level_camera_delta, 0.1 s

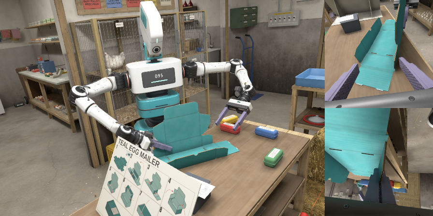R -29 616 1074, 80 54 26, -30 -1 95, 2. L 286 552 1150, -66 51 -55, -64 0 77, 101. Base. Camera 671, -4 34 94, 99 10 0

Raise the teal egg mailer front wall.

R499503498500500500498 L482479468498509504471 B500500500
